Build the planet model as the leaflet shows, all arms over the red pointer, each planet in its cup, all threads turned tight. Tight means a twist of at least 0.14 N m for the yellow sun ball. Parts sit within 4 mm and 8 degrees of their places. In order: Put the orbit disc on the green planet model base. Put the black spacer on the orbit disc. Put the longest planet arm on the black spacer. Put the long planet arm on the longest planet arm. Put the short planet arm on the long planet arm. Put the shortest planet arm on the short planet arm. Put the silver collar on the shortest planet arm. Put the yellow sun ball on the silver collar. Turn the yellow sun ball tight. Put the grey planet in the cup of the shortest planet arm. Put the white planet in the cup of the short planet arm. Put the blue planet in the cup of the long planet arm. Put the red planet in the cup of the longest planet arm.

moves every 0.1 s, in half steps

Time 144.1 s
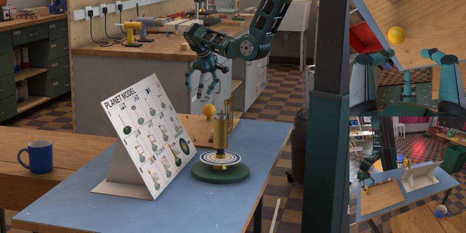C516 R528630806486598512411493455068t500458652i536521652m463521652e569575748

R547524519481500475500
R533516512486500482500
R517508505492500489500
hold
hold
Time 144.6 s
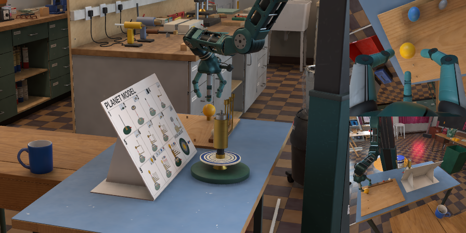C516 R536634809500600500411500455068t500458652i536521652m463521652e566572754

hold
R500522500
R502542500
R500546500
R500540500
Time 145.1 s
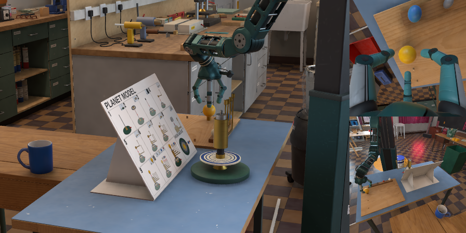C516 R536640809500600500411500455068t500458652i536521652m463521652e565571755

R500534500
R500528500
R500516500
hold
hold
R500500500t500503500i498499500m502499500
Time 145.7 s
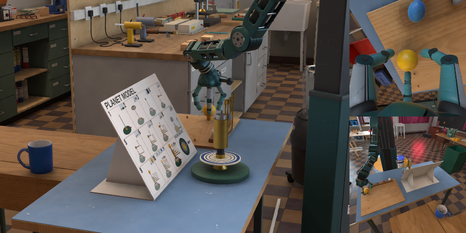C516 R536647809500600500411500455068t500458652i536521652m463521652e564570756

Rt500508500i493496500m507496500
Rt500512500i490494500m510494500
Rt500512500i490494500m510494500
Rt500505500i495497500m509495500
Ri499499500m501500500
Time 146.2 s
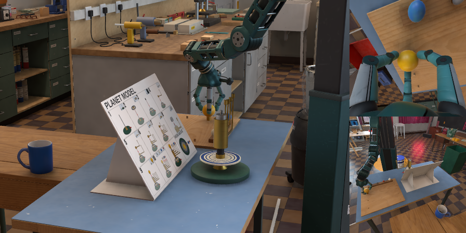C516 R536647809500600500411500455049t500468653i528516653m471517652e564570756

Rt500505498i494497498m505497498
Rt500509496i490494496m509495496
R500498500t500509497i488493496m511494496
R500490500t500509497
R500482500
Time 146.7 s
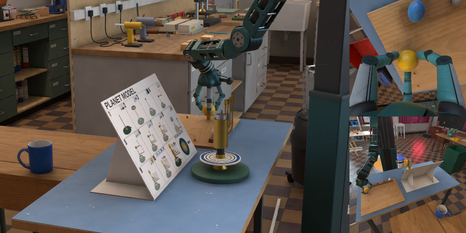C516 R536646809500600500411500455047t500469652i528516652m472516652e565570756

R500476500
R500472500
R500470500
R500474500
R500484500
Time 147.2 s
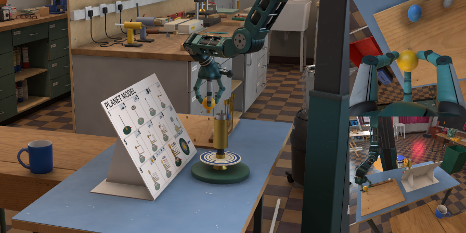C516 R536639809500600500411500455047t500469652i528516652m472516652e566571754

hold
hold
hold
R500496500
R500484500e500484500
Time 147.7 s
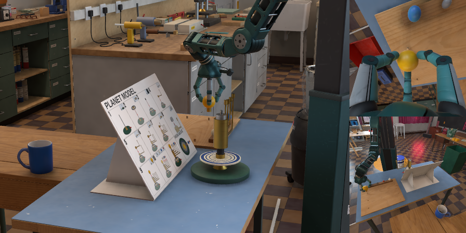C516 R536638809500600500411500455047t500469652i528516652m472516652e566572754

R500474500e500470500
R500472500e500468500
R500484500e500484500
Re500496500
R500500500
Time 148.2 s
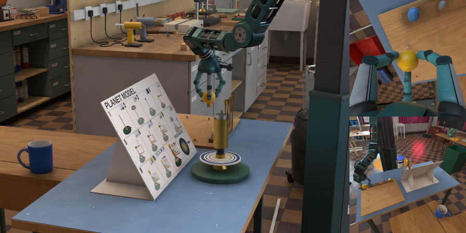C516 R536633809500600500411500455047t500469652i528516652m472516652e566566754

hold
hold
R494482509
R486464521
R472454541
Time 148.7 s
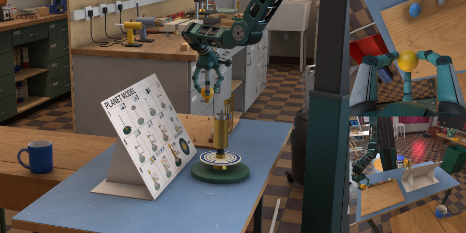C516 R534628812500600500411500455047t500469652i528516652m472516652e564565756

R461454557
R457454560
R464460552
R478472533
R489484517
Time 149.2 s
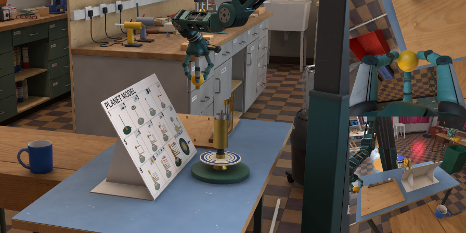C516 R525619825500600500411500455047t500469652i528516652m472516652e554551769

hold
R498496502
hold
hold
B499500501
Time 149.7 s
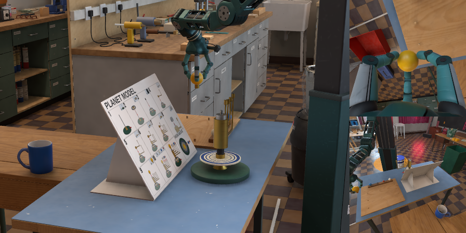C516 R524618826500600500411500455047t500469652i528516652m472516652e553549770

B494500507
R502500498 B484500521
R503498495 B473499539
R504494491 B464498558
R502492489 B456496570
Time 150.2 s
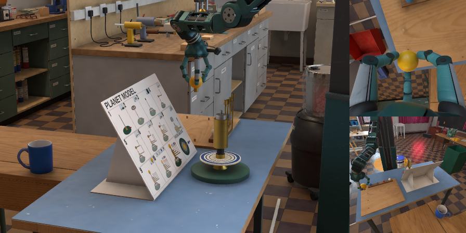C516 R522619808500600500416500446047t500469652i528516652m472516652e556550758

B449495577
R500498498 B445495580
B444494579
B446494577
B450495569
